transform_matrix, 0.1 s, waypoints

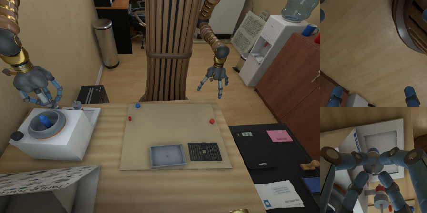R 549 -606 954, 0 0 -100, -54 84 0, 34, tips 0 -27 178, 27 0 179, 0 27 179, -26 0 178. L 201 322 752, 0 11 -99, 20 -97 -10, 195, tips 0 110 179, 110 0 179, 0 -110 179, -110 0 179. Base. Camera 1036 -111 1492, -65 4 -76, 1 100 4
right matrix: -0.841 -0.541 -0.003 0.549 -0.541 0.841 0.003 -0.606 0.001 0.004 -1.000 0.954; gripper: 0.034; thumb: 0.000 -0.027 0.178; index: 0.027 0.000 0.179; middle: 0.000 0.027 0.179; ring: -0.026 0.000 0.178
left matrix: 0.979 0.204 -0.002 0.201 0.203 -0.973 0.106 0.322 0.019 -0.104 -0.994 0.752; gripper: 0.195; thumb: 0.000 0.110 0.179; index: 0.110 0.000 0.179; middle: 0.000 -0.110 0.179; ring: -0.110 0.000 0.179
base: 0.000 0.000 0.000

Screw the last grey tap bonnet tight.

right matrix: -0.848 -0.530 -0.003 0.549 -0.530 0.848 0.000 -0.606 0.002 0.001 -1.000 0.952; gripper: 0.035; index: 0.028 0.000 0.179; ring: -0.027 -0.001 0.179
left matrix: 0.979 0.204 -0.002 0.201 0.203 -0.973 0.106 0.323 0.019 -0.104 -0.994 0.751
